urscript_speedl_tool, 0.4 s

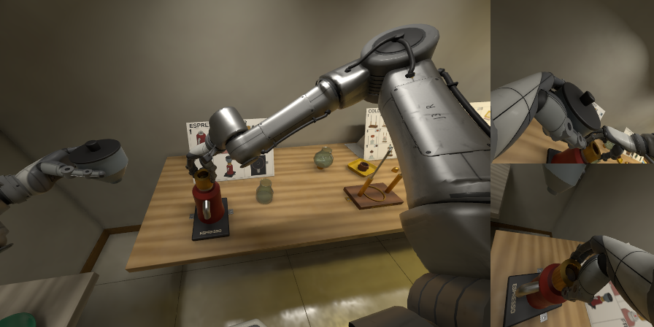R -141 388 403, 1 100 0, -87 1 50, 52, tips 13 16 134, 26 84 135, 7 85 135, -11 47 60. L -382 270 350, 92 15 36, 36 0 -93, 98, tips 9 6 133, 26 -109 135, 7 -107 135, -11 -107 132. Base. Head -13 39. Camera 608, 0 63 77, 100 0 0

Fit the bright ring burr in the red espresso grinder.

speedl(in_tool([0.000, 0.001, -0.002, 0.01, 0.01, 1.94]), a=5) # right
rq_move(163) # right
set_thumb([0.000, -0.001, 0.002]) # right
set_index([0.000, 0.000, 0.000]) # right
set_middle([0.000, 0.000, 0.000]) # right
set_ring([0.000, 0.000, 0.000]) # right
speedl(in_tool([0.000, 0.001, -0.001, 0.00, 0.00, 0.00]), a=5) # left
rq_move(51) # left
set_thumb([0.000, 0.000, 0.000]) # left
set_index([0.000, 0.000, 0.000]) # left
set_middle([0.000, 0.000, 0.000]) # left
set_ring([0.000, 0.000, 0.000]) # left
set_base([0.000, 0.000, 0.000])
set_head([0.00, 0.00])
